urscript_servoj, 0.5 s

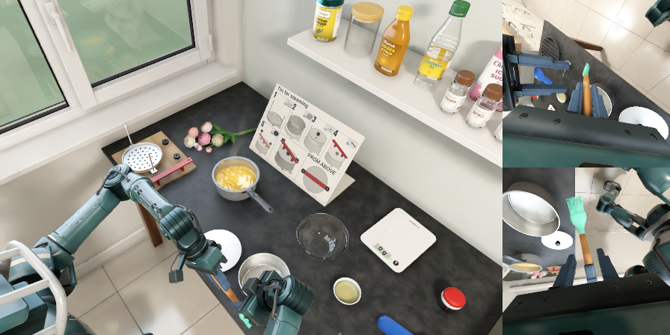R joints 118 24 -108 68 -30 88 102, 486 -55 241, -29 50 -82, -87 -50 1, 39. L joints 101 31 -73 104 96 -76 107, 458 -3 238, 28 -49 -83, -41 72 -56, 13. Torso joints 255. Base. Camera 345 -363 1091, 31 59 -75, 89 -46 1
servoj([2.0577, 0.4273, -1.8888, 1.1925, -0.5178, 1.5280, 1.7735]) # right
rq_move(164) # right
servoj([1.7621, 0.5335, -1.2809, 1.8148, 1.6704, -1.3255, 1.8608]) # left
rq_move(224) # left
set_torso([0.255])
set_base([0.000, 0.000, 0.0000])

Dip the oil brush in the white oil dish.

servoj([1.7602, 0.5023, -1.2860, 1.7723, 1.6616, -1.3221, 1.8464]) # left
rq_move(255) # left
